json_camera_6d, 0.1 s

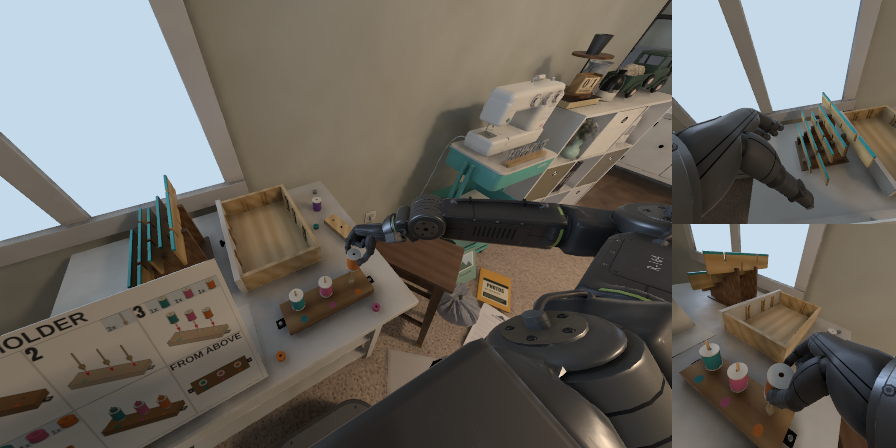R 44 79 561, -37 83 43, -62 -56 55, 18, tips 12 18 104, 12 59 105, 5 38 53, -9 36 47, -19 36 43. L -500 45 280, 37 36 86, 68 52 -51, 81, tips 13 10 103, 18 -89 104, 3 -90 105, -11 -90 102, -24 -88 86. Base. Head -26 46. Camera 603, 0 -70 -72
{"right": {"position": [0.044, 0.079, 0.561], "rotation": [-0.690, 0.064, -0.721, -0.624, -0.558, 0.547], "gripper": 0.018, "thumb": [0.012, 0.018, 0.104], "index": [0.012, 0.059, 0.105], "middle": [0.005, 0.038, 0.053], "ring": [-0.009, 0.036, 0.047], "little": [-0.019, 0.036, 0.043]}, "left": {"position": [-0.500, 0.045, 0.280], "rotation": [0.633, -0.773, 0.054, 0.683, 0.523, -0.509], "gripper": 0.081, "thumb": [0.013, 0.010, 0.103], "index": [0.018, -0.089, 0.104], "middle": [0.003, -0.090, 0.105], "ring": [-0.011, -0.090, 0.102], "little": [-0.024, -0.088, 0.086]}, "base": [0.000, 0.000, 0.000], "head": [-0.453, 0.798]}

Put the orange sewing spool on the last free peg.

{"right": {"position": [0.045, 0.081, 0.563], "rotation": [-0.690, 0.065, -0.721, -0.624, -0.558, 0.547], "gripper": 0.003, "thumb": [0.014, 0.031, 0.102], "index": [0.014, 0.046, 0.102], "middle": [0.005, 0.038, 0.053], "ring": [-0.009, 0.036, 0.047], "little": [-0.018, 0.036, 0.043]}, "left": {"position": [-0.500, 0.045, 0.280], "rotation": [0.633, -0.773, 0.055, 0.683, 0.523, -0.510], "gripper": 0.081, "thumb": [0.013, 0.010, 0.103], "index": [0.018, -0.089, 0.104], "middle": [0.003, -0.089, 0.105], "ring": [-0.011, -0.090, 0.102], "little": [-0.024, -0.088, 0.086]}, "base": [0.000, 0.000, 0.000], "head": [-0.456, 0.797]}
